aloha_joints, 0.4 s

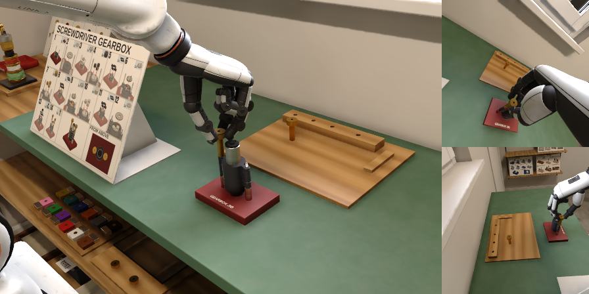R joints 3 -17 130 -20 36 7, 525 -21 147, 0 0 -100, 98 -21 0, 13, tips 16 49 175, 35 83 178, 8 83 178, -14 61 79, -31 59 72. Torso joints 391. Base. Camera -20 -633 566, 58 65 -49, 71 -70 -8
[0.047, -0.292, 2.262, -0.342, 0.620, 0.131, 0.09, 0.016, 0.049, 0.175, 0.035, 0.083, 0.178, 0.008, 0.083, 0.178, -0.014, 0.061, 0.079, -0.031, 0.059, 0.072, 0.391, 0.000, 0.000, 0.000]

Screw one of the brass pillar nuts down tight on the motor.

[0.044, -0.291, 2.260, -0.355, 0.625, 0.148, 0.14, 0.016, 0.046, 0.175, 0.035, 0.086, 0.178, 0.008, 0.086, 0.178, -0.014, 0.062, 0.079, -0.031, 0.059, 0.073, 0.391, 0.000, 0.000, 0.000]
